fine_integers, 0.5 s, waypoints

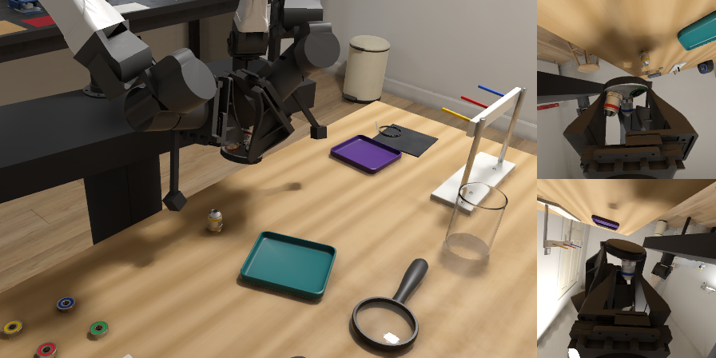R 378 20 124, -20 93 -30, -95 -26 -16, 32. L 383 42 97, -4 -83 -55, 99 -12 12, 69. Camera 982 -435 510, -63 57 -52, 64 77 6
37839,2012,12365,-16785,11344,10793,3237,38274,4177,9679,17552,14577,-8238,6903

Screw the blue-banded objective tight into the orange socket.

37919,1993,12982,-19208,9013,12117,1826,38983,4053,10487,20611,12013,-9668,5903
